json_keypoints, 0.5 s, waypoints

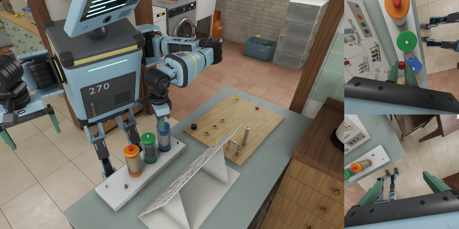R 391 -331 1183, 0 0 -100, 0 -100 0, 110. L 418 75 1038, 0 1 -100, -97 26 0, 17. Base. Camera 1023 -263 1650, -65 42 -63, 56 83 -2
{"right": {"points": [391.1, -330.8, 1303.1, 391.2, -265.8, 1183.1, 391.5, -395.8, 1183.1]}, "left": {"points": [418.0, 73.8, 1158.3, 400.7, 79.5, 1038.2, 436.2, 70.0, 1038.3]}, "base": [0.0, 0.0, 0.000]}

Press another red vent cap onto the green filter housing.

{"right": {"points": [391.2, -331.1, 1303.5, 391.3, -266.0, 1183.5, 391.6, -396.0, 1183.4]}, "left": {"points": [402.0, 22.0, 1152.3, 389.1, 26.3, 1032.3, 415.8, 19.1, 1032.4]}, "base": [-0.2, 0.1, 0.000]}
